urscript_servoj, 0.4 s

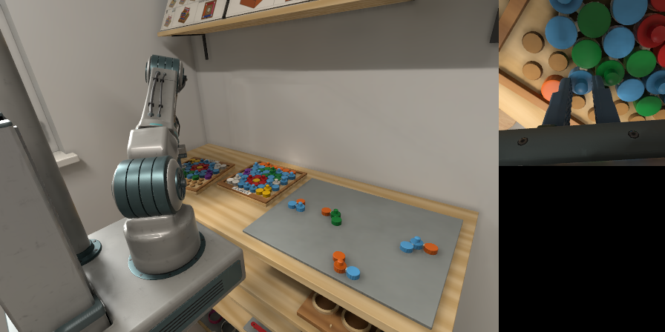R joints -47 56 17 78 -19 49 12, 390 518 43, -1 0 -100, 84 -54 -1, 21. Torso joints 540. Base. Camera -123 -471 524, 63 66 -41, 69 -72 -9
servoj([-0.8185, 0.9837, 0.3052, 1.3597, -0.3273, 0.8517, 0.2111])
rq_move(207)
set_torso([0.540])
set_base([0.000, 0.000, 0.0000])

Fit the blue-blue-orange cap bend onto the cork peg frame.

servoj([-0.7838, 0.9073, 0.3167, 1.4225, -0.3157, 0.8666, 0.1912])
set_base([0.000, 0.000, 0.0001])
